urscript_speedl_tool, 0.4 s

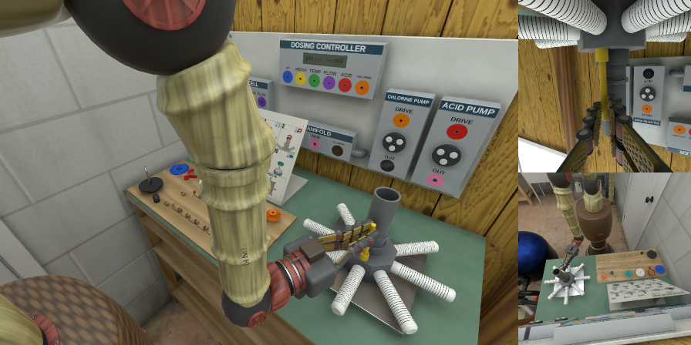R 210 396 350, 88 -1 47, -47 0 88, 8. Base. Camera 571, -2 56 83, 100 3 0

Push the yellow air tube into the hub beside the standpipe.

speedl(in_tool([-0.003, 0.000, -0.003, 0.00, 0.00, 0.02]), a=5)
rq_move(163)
set_base([0.000, 0.000, 0.000])
